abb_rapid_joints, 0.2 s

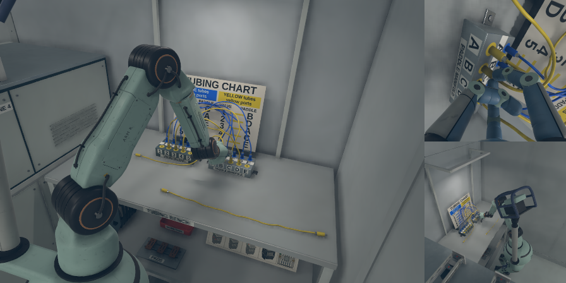R joints 27 26 123 145 36 -154, 541 -206 76, 82 -8 -57, 56 -16 81, 14, tips 0 28 100, 7 -1 142, -10 1 142. Torso joints 252. Base. Camera -447 -423 712, 84 22 -49, 28 -96 4
MoveAbsJ [27.0,26.3,122.7,145.3,36.3,-154.0], vmax, fine, tool0;
g_MoveTo 13.7;
Set_thumb [0.0,27.7,100.4];
Set_index [6.8,-0.8,141.7];
Set_middle [-10.0,1.1,142.5];
Set_torso [252.4];
Set_base [0.0,0.0,0.0];

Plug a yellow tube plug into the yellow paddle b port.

MoveAbsJ [27.0,26.2,122.8,145.3,36.4,-154.0], vmax, fine, tool0;
g_MoveTo 12.7;
Set_thumb [0.0,28.7,102.3];
Set_index [16.8,5.2,143.7];
Set_middle [-17.0,5.1,141.5];
Set_base [-0.1,0.1,0.0];
